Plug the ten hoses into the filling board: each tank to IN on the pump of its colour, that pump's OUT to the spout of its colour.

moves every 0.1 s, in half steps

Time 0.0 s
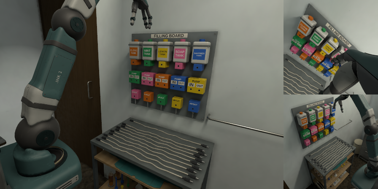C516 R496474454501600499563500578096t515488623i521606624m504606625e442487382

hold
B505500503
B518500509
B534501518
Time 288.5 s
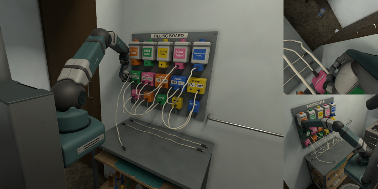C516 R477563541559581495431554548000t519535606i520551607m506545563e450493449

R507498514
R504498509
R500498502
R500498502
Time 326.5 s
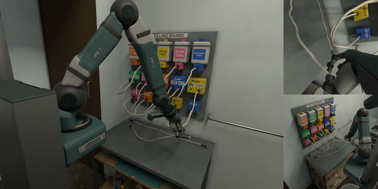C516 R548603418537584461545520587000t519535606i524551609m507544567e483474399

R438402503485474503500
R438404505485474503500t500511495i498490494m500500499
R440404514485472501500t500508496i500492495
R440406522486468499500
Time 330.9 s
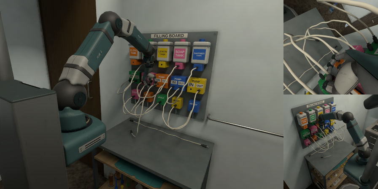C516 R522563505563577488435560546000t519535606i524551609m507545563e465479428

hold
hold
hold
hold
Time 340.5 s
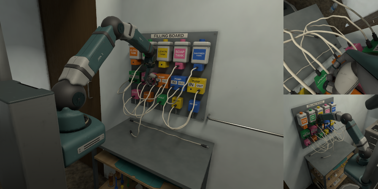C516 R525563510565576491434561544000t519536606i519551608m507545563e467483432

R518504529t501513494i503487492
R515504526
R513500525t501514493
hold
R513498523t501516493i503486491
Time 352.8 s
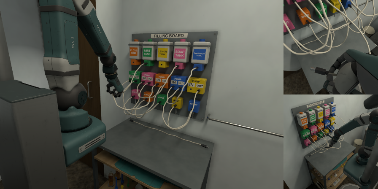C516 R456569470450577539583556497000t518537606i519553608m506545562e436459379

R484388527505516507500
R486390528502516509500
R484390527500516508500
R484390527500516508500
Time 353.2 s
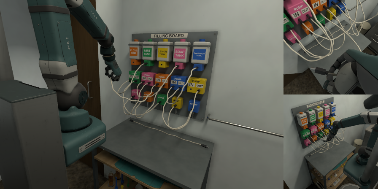C516 R454546475451573548579560489000t518537606i519553608m506545562e433460369

R489392532502518509500
R495398542502520509500
R507418561509522508500
R522442580515524507500
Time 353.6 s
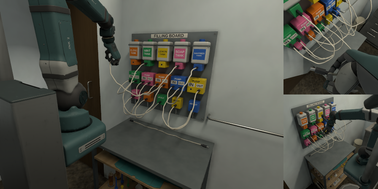C516 R453522485455568558572566479000t518537606i519553608m506545562e434459372

R532470589522524505500
R539488592528522502500
R545504594524520503500
R551514595513520505500
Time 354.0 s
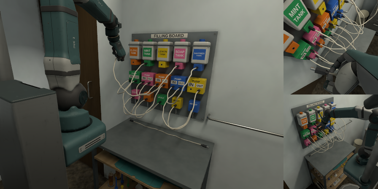C516 R460518502463558573568570479000t518537606i519553608m506545562e437459384

R555528598499516506500
R555538596484512507500
R548544582478508508500
R541540566480504506500
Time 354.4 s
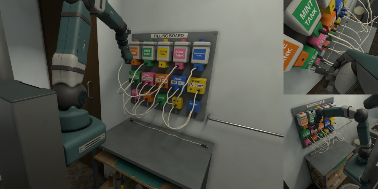C516 R471524522467560573562572468000t518537606i519553608m506545562e444463408

R524526540487502503500
R509510514
Rt502515492i503486491
Rt501510495i502490494
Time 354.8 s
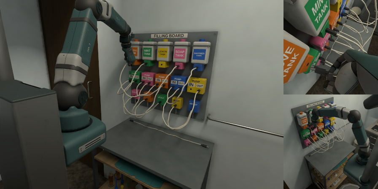C516 R475528529467565569560571462000t518537606i519553608m506545562e447467417

Rt500507497i501493497
Ri501493496
R504502501
R510508502
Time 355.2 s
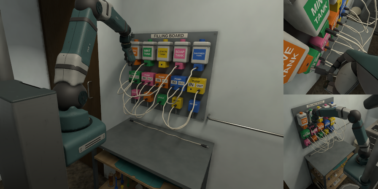C516 R475529529467565569560571462000t518537606i519553608m506545562e447467417

R515512505
R512508509
R507502508
R503498505
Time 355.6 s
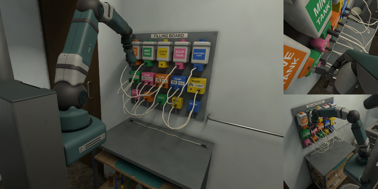C516 R477530530467565569560570462000t518537606i519553608m506545562e448468418

R505498505
R509500508500500500500
R508502510
hold
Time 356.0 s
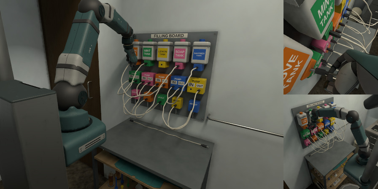C516 R478530532467565569560570462000t518537606i519553608m506545562e449469420

R502498502t501508496i502492495
Rt501510495i502490494
Rt501508496i501492495
Rt501510495i501490494
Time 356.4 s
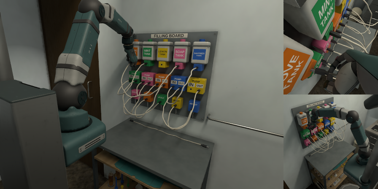C516 R478530532468565569560570462000t518537606i519553608m506545562e449469420

R497498503498498500500t501512493i502488492
R492492510492494500500t502514492i503487491
R490490516489490502500t502515491i503486490
R499496524492494500500t502516491i503485490
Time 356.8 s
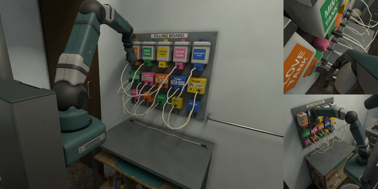C516 R477529532465568565561569461000t518537606i519553608m506545562e449470423

R508502530
R514504532
R516502532
R518506532
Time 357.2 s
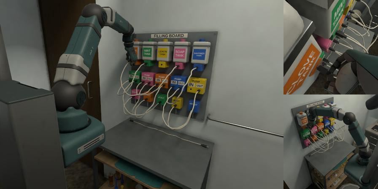C516 R478528535464568564561568461000t515538605i519554608m506545562e451473427

R514510530
R509506524
R509504526500500500500
R511502527
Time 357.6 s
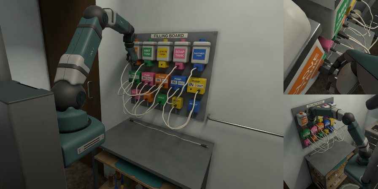C516 R479529536465568564561569460000t512538605i519554608m506545562e451474429

R509502523
R506500511
R501500504
R498500500
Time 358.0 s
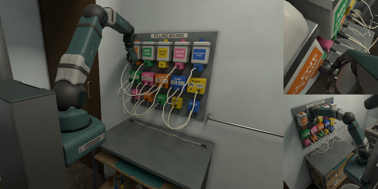C516 R478529536465568564561569460000t513538605i519554608m506545562e451473427

R497498497
hold
hold
hold
Rt506510494i502489492m500499502
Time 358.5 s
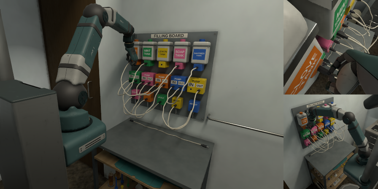C516 R478529536464568564561569460000t513538605i519554608m506545562e450473426

Rt505500501i500500497m500498507
Rt504492501i499510499m500499507
R500500500t503490502i498512500m500499508
Rt502490501i498511500m500500503
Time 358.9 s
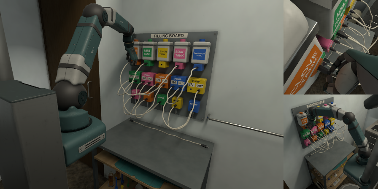C516 R478529536464568564561569461006t517532606i518562607m506543570e450473426

Rt500496500i499505500m500500504
Ri500501500
R500498498i500499500
R501488484
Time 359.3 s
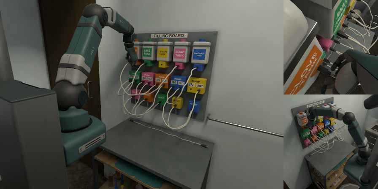C516 R478529536464568564561569461013t517528606i517567608m506543574e450473426

R502474464i500499500
R488454442500492498500
R466436429499482496500
R450428420498470491500
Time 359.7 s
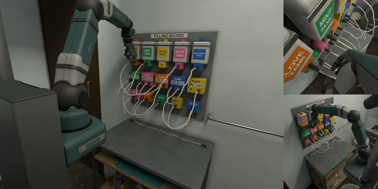C516 R475520525462569562565567464012t517528606i517566608m506543574e447466416

R449432413498462489500
R475452398497458487500
R508478387495460485500
R534500382493466484500
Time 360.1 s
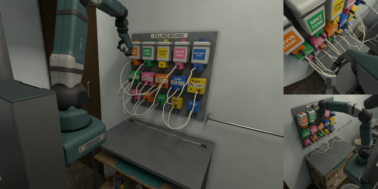C516 R469510504453574549578560483012t517528606i517566608m506543574e442460396

R548510381493470484500
R552514380493472484500
R554514381493476486500
R557516379488478487500
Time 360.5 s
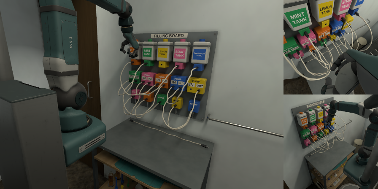C516 R478513479454581536586551497012t517528606i517566608m506543574e435459379

R558516382486478489500
R564522385486480491500
R567530388486484491500
R575548400488486491500
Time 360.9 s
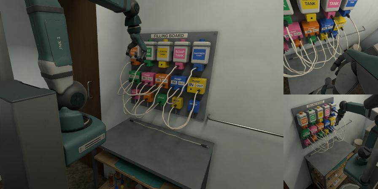C516 R489518456456587522589545505012t517528606i517566608m506543574e428460372

R582566413490486490500
R587580427493488486500
R588588435495488485500
R587590439495488485500
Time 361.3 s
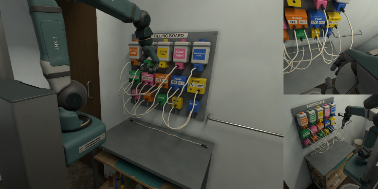C516 R505533441461591514592537511012t517528606i517566608m506543574e428459376

R587590439493488486500
R587590439490486488500
R587592439488484489500
R586592441488482489500
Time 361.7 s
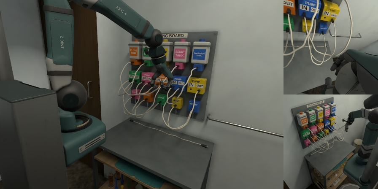C516 R522552429468595504593531519012t517528606i517566608m506543574e439459383

R586592441488482489500
R584592440488482491500
R584592442488480491500
R584592442488480491500
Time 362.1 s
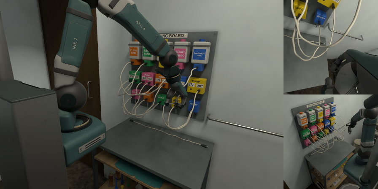C516 R539570417474596491592528529012t517528606i517566608m506543574e458462388

R584592442486478491500
R584594451486476491500
R585596465486472491500
R582598497488468491500
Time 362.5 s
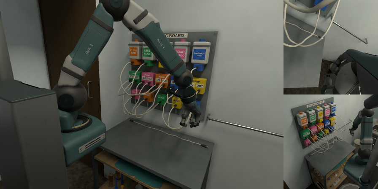C516 R556589407481596478587527542012t517528606i517566608m506543574e479471390

R577594533490466492500
R570588566491466492500
R563584585494468490500
R559580595496470491500
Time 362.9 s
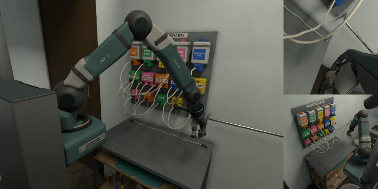C516 R571607417492595468576526560012t517528606i517566608m506543574e496485398

R557578598496470491500
R556578600496472491500
R556578602496472491500
R558574602497474493500
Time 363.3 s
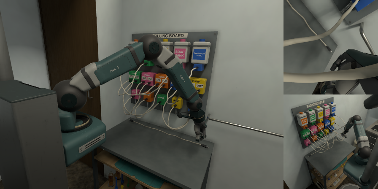C516 R581621434502594465565525572012t517528606i517566608m506543574e507504409

R559570605497478493500
R561564607499482494500
R561558607501486494500
R555548596501490496500
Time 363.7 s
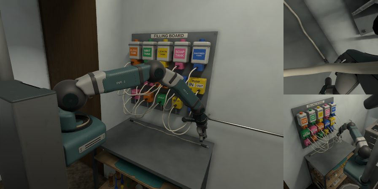C516 R596635457511593464553525581012t517528606i517566608m506543574e512529419

R544538579503492497500
R524522550
R508510520
hold
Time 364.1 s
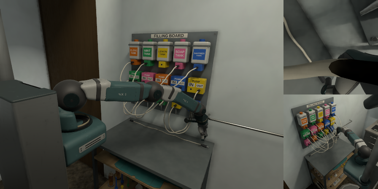C516 R602640468513593465551524583012t517528606i517566608m506543574e512549422

R500502500500500500500
hold
hold
hold
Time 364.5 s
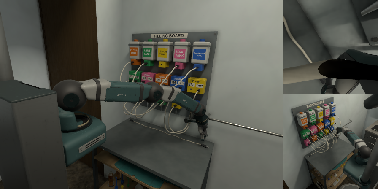C516 R602640468514593465551524583012t517528606i517566608m506543574e512550422

R498508498506502489500t500503500i500497500
R495514497513504478500t500502499i500498499
R491516494518504473500t501507498i501494498m500500498
R491518494516504475500t500501500i500498500m500501500
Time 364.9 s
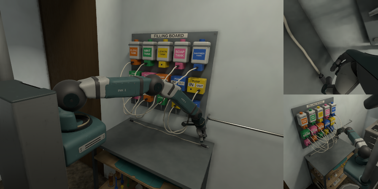C516 R602642468525593472554511583008t517531605i518563607m507543574e512540422

R491526496512502480500t501506498i501494498m500500498
R492532500507500487500t500499500i500499500m500500501
R491534504t500505498i501494498m500500499
R493532505t500499501i500500501m500500501
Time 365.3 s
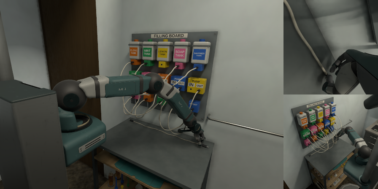C516 R600649468533592478555500583002t518534604i518559606m507543573e512540422

R495520503500500500500t500498502i500503502m500500501
R498508502i499504502
hold
Ri499503502
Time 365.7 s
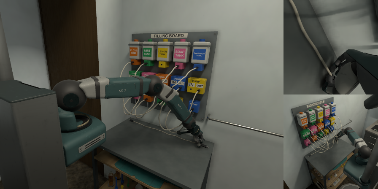C516 R600651468534592478555500583004t518533606i518560607m507543574e512542423

hold
Rt500499501
Rt500503501i500498502
Rt500504501i500496501
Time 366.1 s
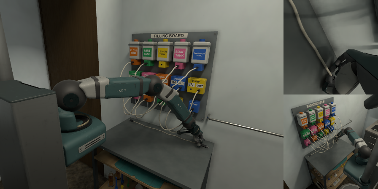C516 R599651469534592478555500583004t518533606i518560608m507543574e512542423

Rt500504500i501495500
Rt500503500i501495500
Ri501495500
Rt500502500i500495500
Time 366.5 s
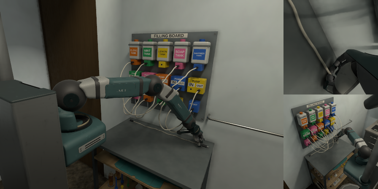C516 R600650469534592478555500583000t518537607i519556608m507543574e511542423

Rt500503499i500495499
Rt500501499i500497499
Rt501507495i502492495m500500498
Rt502513492i503487492m500500497
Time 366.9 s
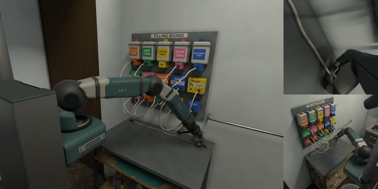C516 R600650469534592478555500583000t518537607i519554608m507543573e511542423

Rt502516490i503485490m500500497
R498498498t501515491i503486491m500500497
R499488496t501512493i502488493m500500497
R499474496t501509495i502491495m500500497
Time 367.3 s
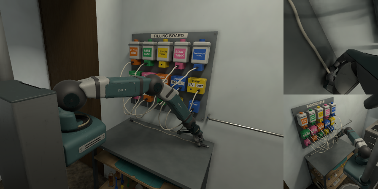C516 R599650468533592478555500583000t518538606i519553607m507543569e512541423

R499462496t500506497i501493497m500500497
R497448495t499503498i500496498m500500497
R497438493t500503498m500501499
R497452493i501496498
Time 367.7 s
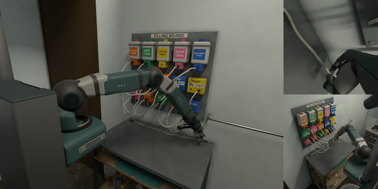C516 R599640467534592478555500583000t518536606i519553608m507544566e511531422

Rt500504498m500500501
Rt500505498
Rt500506497i501495497
R500500500m500500499
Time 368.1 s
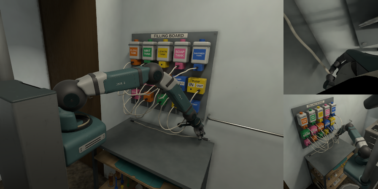C516 R599637467533592478555500583000t518537606i519553608m507544567e510529422

Rt500504498i501496498
Ri500496498
Rm500500501
hold
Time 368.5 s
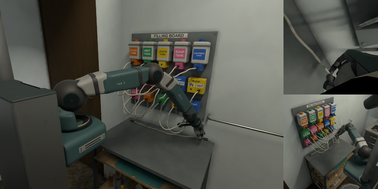C516 R599637467533592478555500583000t518536606i519553608m507544566e510529422

Rt500505498
Ri501495498
Rt500506497i501495497m500500499
Ri501494497
